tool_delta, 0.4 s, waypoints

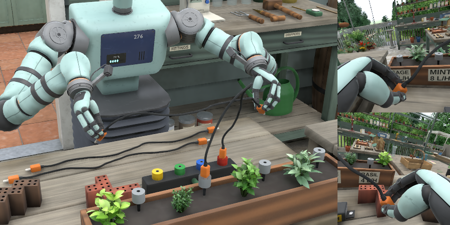R -165 544 1046, 51 80 -31, -26 -21 -94, 11, tips 13 25 104, 20 49 105, 6 49 105. L 251 526 1166, -26 78 -58, -80 17 58, 11, tips 12 -26 105, 20 -49 106, 5 -50 105. Camera 684, 0 42 91, 100 -1 0

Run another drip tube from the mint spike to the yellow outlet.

R546475530490527519489t503522492i498489496m499491496 L559453532509528484489t503477491i498513495m499509496
